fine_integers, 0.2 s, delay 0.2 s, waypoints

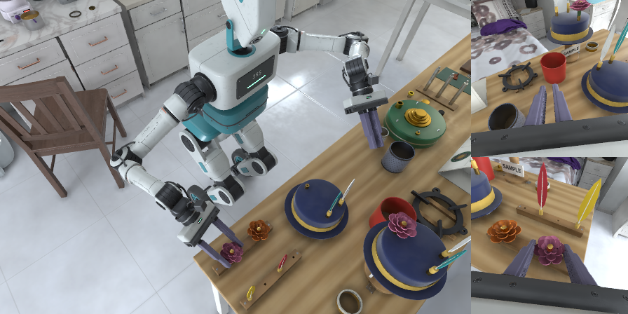R 503 -489 51, 77 18 -61, 23 -97 0, 60. L 618 60 181, 73 -38 -57, -46 -89 0, 15. Base. Camera 731 -712 970, -41 43 -81, 72 70 0
50319,-48866,5116,-27076,-3108,-13406,6046,61818,5968,18128,25328,-6273,13202,1480,0,0,0

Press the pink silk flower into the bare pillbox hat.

50696,-45472,11464,-27073,-3108,-13410,5922,61806,6000,18106,25406,-6213,13200,1480,8,9,7
